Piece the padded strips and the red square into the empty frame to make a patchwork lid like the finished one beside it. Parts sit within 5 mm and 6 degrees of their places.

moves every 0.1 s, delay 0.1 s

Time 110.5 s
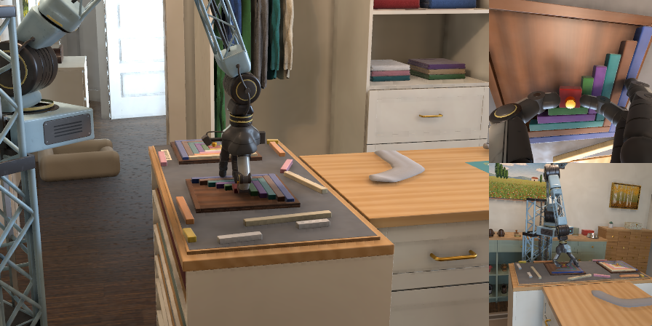C515 R497636694498599511482489598032t500471658i530604672m500526660r470603672e450466662

R501481509500503500500t500498500m500502500
R503486519500507500500t500496500i500509495m500504500r500509495
R507490533499511500500t500497500i500514491r500513492
R508493544499515501500i500516489r500515490
R510496552499517501500i500512490r500513490
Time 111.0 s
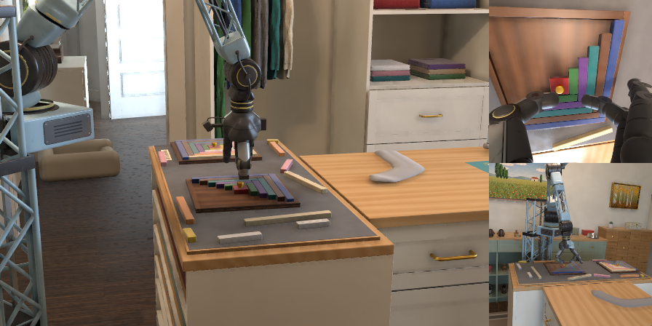C515 R499628703500599511494489599039t500468658i530613666m500530660r470612667e446461672

R511499555500518500500i500509493r500510492
R511501555500519499500m500501500
R510501555499519499500
R510501556499519500500i500500499r500502499
R511501558500519500500
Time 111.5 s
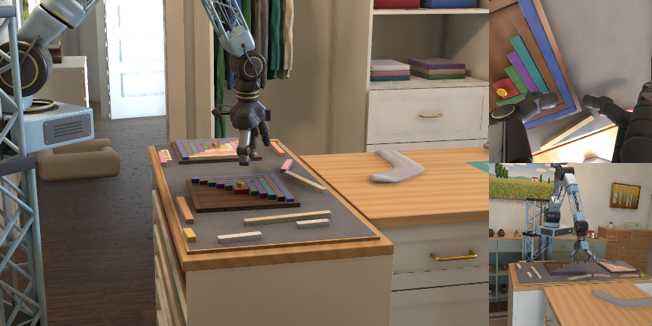C515 R504627729503599510525490596040t500467658i530624658m500531660r470623658e446463692

R511501558500519500500i500502498
R512501560500520499500i500503497e489511552
R512501561499521499500i500503497r500502498
R512501563499521499500i500505496r500502498
R512501563500521500500i500503497
